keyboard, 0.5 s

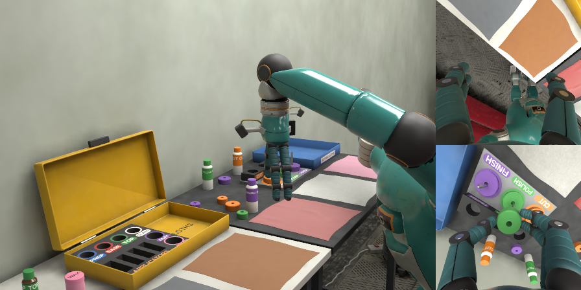R 215 470 1848, 0 100 1, 8 1 -100, 37, tips 0 -28 146, 12 27 147, -12 27 147. L 111 351 1061, 0 100 0, -9 0 100, 126, tips 0 75 145, 12 -74 147, -12 -74 147. Base. Camera 597, -1 24 97, 100 3 0

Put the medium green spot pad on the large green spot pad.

R> d7 f16 s10 x2 index 0 -1 0
